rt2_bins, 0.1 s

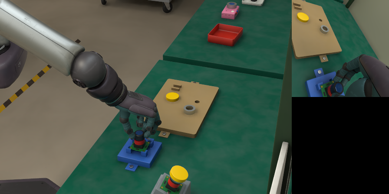R 480 -301 867, -1 0 -100, 96 28 -1, 17, tips 14 29 124, 24 61 125, 6 62 124, -10 43 56, -22 42 51. Camera 471 -1248 1577, 2 84 -54, 100 -5 -3

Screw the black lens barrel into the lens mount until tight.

0 128 128 128 128 127 100 249 128 128 128 128 128 128 128 128 128 128 128 128 128 128 128
